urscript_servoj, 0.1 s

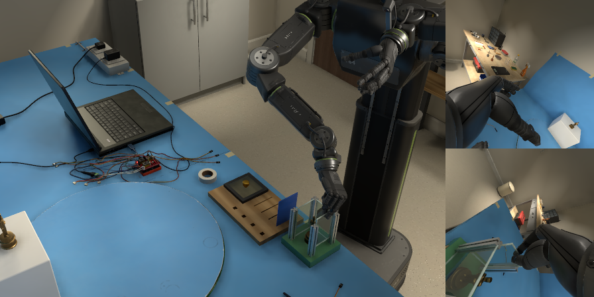R joints 76 7 -107 85 26 -37 34, 537 137 156, 47 -2 -88, 28 95 13, 0, tips 13 33 104, 14 44 106, 5 38 53, -8 36 47, -18 35 42. L joints -37 128 66 135 55 -72 172, 502 131 572, 71 -61 -36, -61 -78 12, 81, tips 13 10 103, 18 -89 104, 3 -89 105, -11 -90 102, -24 -88 86. Torso joints 783. Base. Camera 1505 604 1142, -61 -53 -59, -65 76 0
servoj([1.3281, 0.1255, -1.8716, 1.4770, 0.4570, -0.6396, 0.5860]) # right
rq_move(255) # right
set_thumb([0.013, 0.033, 0.104]) # right
set_index([0.014, 0.044, 0.106]) # right
set_middle([0.005, 0.038, 0.053]) # right
set_ring([-0.008, 0.036, 0.047]) # right
set_little([-0.018, 0.035, 0.042]) # right
servoj([-0.6541, 2.2331, 1.1569, 2.3515, 0.9656, -1.2540, 3.0100]) # left
rq_move(0) # left
set_thumb([0.013, 0.010, 0.103]) # left
set_index([0.018, -0.089, 0.104]) # left
set_middle([0.003, -0.089, 0.105]) # left
set_ring([-0.011, -0.090, 0.102]) # left
set_little([-0.024, -0.088, 0.086]) # left
set_torso([0.783])
set_base([0.000, 0.000, 0.0000])

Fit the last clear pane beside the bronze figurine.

servoj([1.2769, 0.1134, -1.8841, 1.4323, 0.3877, -0.6152, 0.6111]) # right
set_thumb([0.015, 0.041, 0.102]) # right
set_index([0.015, 0.037, 0.104]) # right
set_ring([-0.009, 0.036, 0.047]) # right
servoj([-0.6536, 2.2333, 1.1574, 2.3511, 0.9664, -1.2538, 3.0095]) # left
set_base([0.000, 0.000, 0.0001])
